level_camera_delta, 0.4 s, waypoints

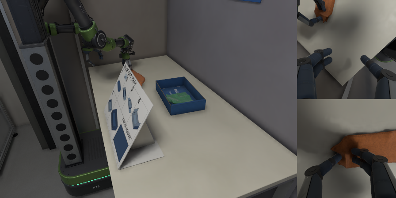R -191 606 1412, 5 100 -8, 56 -9 -82, 23, tips 0 -20 145, 12 20 146, -12 20 147. L -403 512 1370, 34 93 15, -59 34 -74, 66, tips 0 42 146, 12 -41 146, -12 -41 147. Base. Camera 625, -2 53 85, 100 4 0

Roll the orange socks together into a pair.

R504500494495500496487t500506500i500492500m500492500 L500500499500499500501t500500500i500500500m500500500 B500500500
